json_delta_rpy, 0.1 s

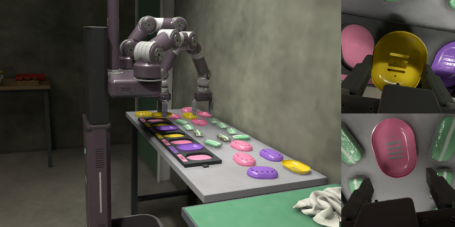R 471 117 79, 0 0 -100, 100 5 0, 93. L 242 167 77, 0 1 -100, -2 -100 -1, 84. Base. Camera -327 -1597 520, 32 92 -23, 94 -33 3

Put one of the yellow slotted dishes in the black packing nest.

{"left": {"position": {"x": -1.1, "y": -2.5, "z": -7.5}, "grip": 0.85}}
